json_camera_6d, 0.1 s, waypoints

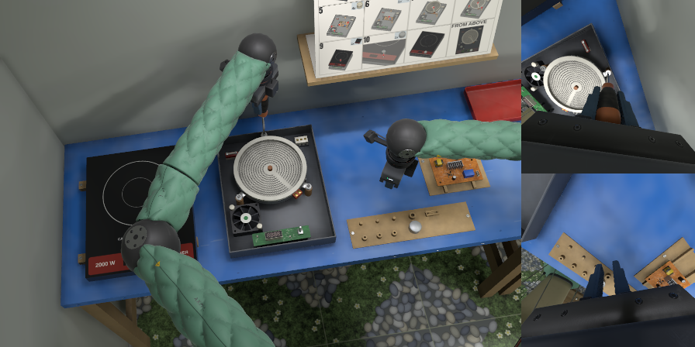R 336 17 1438, 5 46 89, 44 -81 40, 17. L 2 -180 1462, 4 46 89, 48 -79 39, 29. Base. Camera 1415, -5 -46 -89
{"right": {"position": [0.336, 0.017, 1.438], "rotation": [-0.895, -0.372, 0.245, 0.443, -0.805, 0.395], "gripper": 0.017}, "left": {"position": [0.002, -0.180, 1.462], "rotation": [-0.876, -0.408, 0.256, 0.480, -0.787, 0.388], "gripper": 0.029}, "base": [0.000, 0.000, 0.000]}

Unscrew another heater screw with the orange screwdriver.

{"right": {"position": [0.337, 0.017, 1.437], "rotation": [-0.897, -0.373, 0.238, 0.440, -0.805, 0.398], "gripper": 0.017}, "left": {"position": [0.001, -0.183, 1.457], "rotation": [-0.732, -0.589, 0.343, 0.680, -0.664, 0.310], "gripper": 0.000}, "base": [0.000, 0.000, -0.001]}
